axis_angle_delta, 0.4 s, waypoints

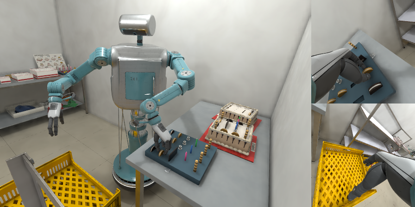R 325 -465 34, 0 0 -100, 100 0 0, 96, tips 15 -12 123, 21 106 124, 4 106 125. L 567 61 18, 0 0 -100, -73 -69 0, 9, tips 15 -30 124, 15 -64 126, 6 -44 74. Base. Camera 1135 -107 506, -90 20 -38, 19 98 5

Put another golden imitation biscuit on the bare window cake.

right position: 0.0 0.0 0.0
left position: 0.0 0.0 0.1; gripper: 0.0; thumb: 0.0 -0.6 0.0; index: 0.1 0.8 0.0; middle: 0.0 0.0 0.0
base: 0.0 0.0 0.0
